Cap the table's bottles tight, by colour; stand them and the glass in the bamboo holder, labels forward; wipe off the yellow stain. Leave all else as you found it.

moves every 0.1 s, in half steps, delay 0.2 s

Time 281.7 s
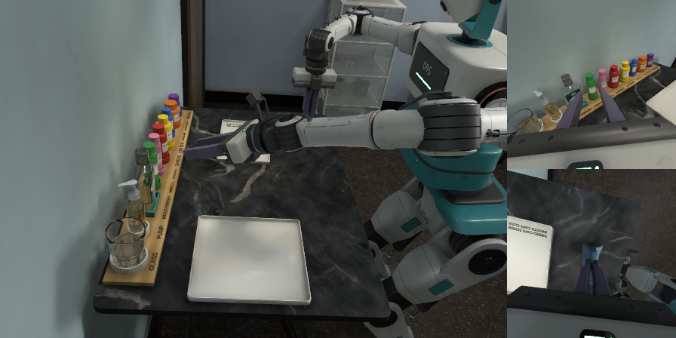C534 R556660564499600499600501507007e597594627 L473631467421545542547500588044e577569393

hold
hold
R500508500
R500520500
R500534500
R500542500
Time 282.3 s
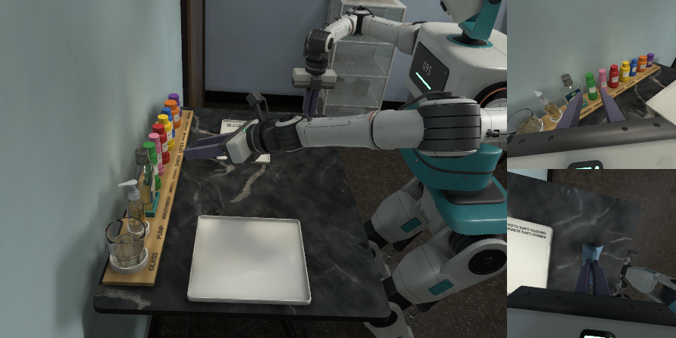C534 R556662565500600500600500507007e598594627 L473631467421545542547500588044e577569393

R500544500
R500540500
R500528500
R500516500500500500540
R500510500500500500540
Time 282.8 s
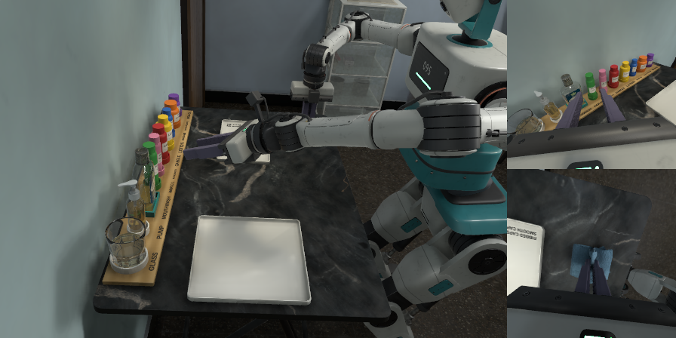C534 R556672565500600500600500507007e598598627 L473631467421545542547500588044e577569393

R500508500500500500540
R500508500499500499540
R500508500499500499540
R501508501500500500540
R501508501500500500540
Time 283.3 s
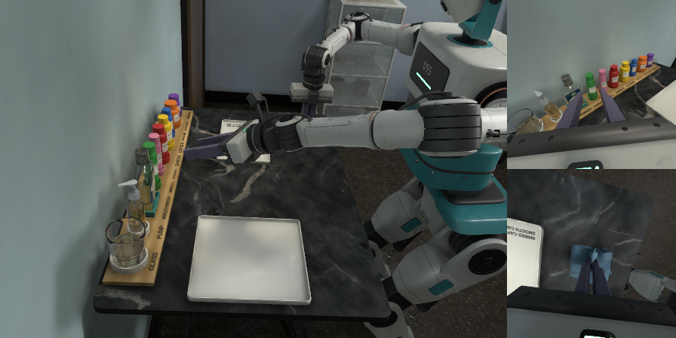C534 R556673565500600499600500507007e598598627 L473631467421545542547500588044e577569393

R501508501500502500540
R501506501501502499540
R503508500501500499522
R503508500
hold
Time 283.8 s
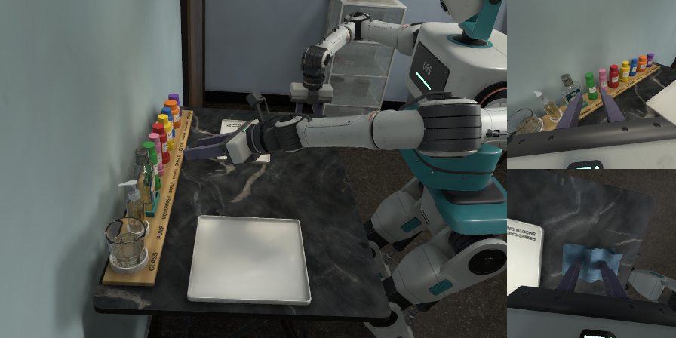C534 R555673565500600500600500506048e597598627 L473631467421545542547500588044e577569393

R504504501
R504494501
R503478500
R500450500
R499426501e500470503
R500414500e499462504
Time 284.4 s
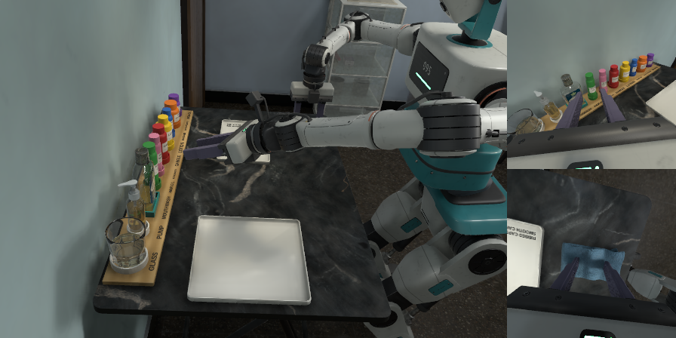C534 R556671565500600500600500507060e597598627 L473631467421545542547500588044e577569393

R500412500e497468500
R501414501
R500420500
R500442500
R500464500
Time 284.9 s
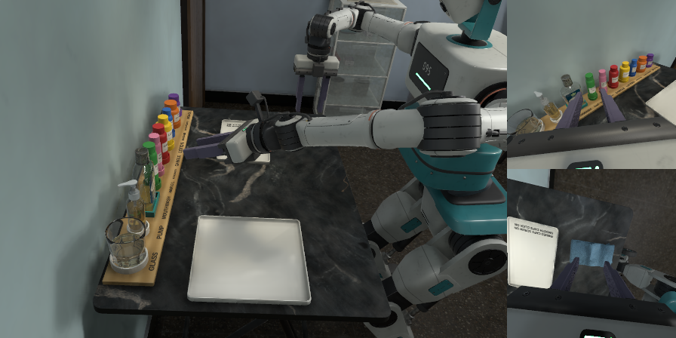C534 R556648565500600500600500507060e597589627 L473631467421545542547500588044e577569393

R500484500
hold
hold
hold
R500500500
